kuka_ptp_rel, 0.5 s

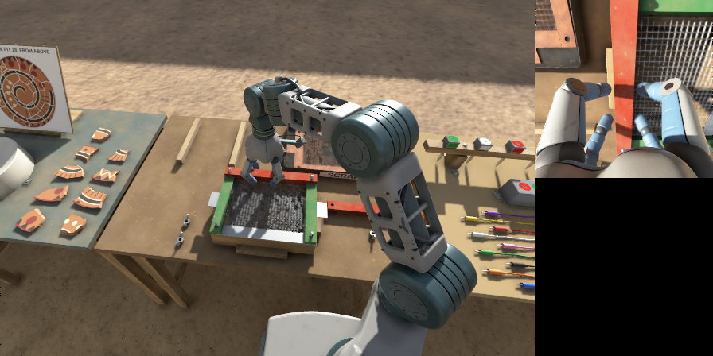R joints 25 -71 36 76 0 68 -92, 531 265 87, 0 0 -100, -74 67 0, 63, tips 0 -41 157, 41 0 158, 0 41 157, -41 0 157. Torso joints 519. Base. Head 9 50. Camera 16 175 687, 64 10 -77, 16 -99 0

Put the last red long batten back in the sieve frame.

PTP_REL {A1 7.36, A2 -2.10, A3 -11.05, A4 6.65, A5 0.00, A6 4.40, A7 -5.27}
GRIP(52.2)
SET_thumb({thumb_x 0.0, thumb_y 3.5, thumb_z -0.6})
SET_index({index_x -4.6, index_y 0.0, index_z -0.9})
SET_middle({middle_x 0.0, middle_y -4.2, middle_z -0.7})
SET_ring({ring_x 4.4, ring_y 0.0, ring_z -0.7})
